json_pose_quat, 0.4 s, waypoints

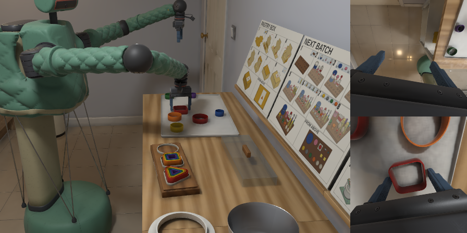R 707 66 28, 0 -1 -100, -96 -29 0, 88. L 630 609 315, 0 0 -100, 0 -100 0, 110. Base. Camera 930 -1704 704, -13 92 -38, 99 14 0
{"right": {"position": [0.707, 0.066, 0.028], "rotation": [0.003, 0.804, -0.594, 0.001], "gripper": 0.088}, "left": {"position": [0.630, 0.609, 0.315], "rotation": [0.000, -1.000, -0.001, 0.001], "gripper": 0.110}, "base": [0.000, 0.000, 0.000]}

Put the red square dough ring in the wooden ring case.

{"right": {"gripper": 0.066}, "left": {"position": [0.630, 0.609, 0.314], "rotation": [0.001, -1.000, -0.001, 0.000]}}
